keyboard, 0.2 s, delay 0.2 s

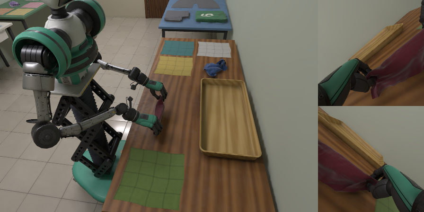R -47 831 755, 29 96 -2, 95 -29 -7, 0, tips 17 46 121, 21 61 126, 4 59 124, -13 55 122, -27 56 110. L -16 829 1002, 28 96 -6, -93 29 22, 0, tips 17 -45 122, 21 -61 126, 4 -59 125, -13 -53 122, -28 -56 109. Base. Camera 1680, -2 66 75, 100 3 0

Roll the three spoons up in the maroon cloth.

R> d10 r5 s2 l3 L> d11 r5 s2 k1 l3
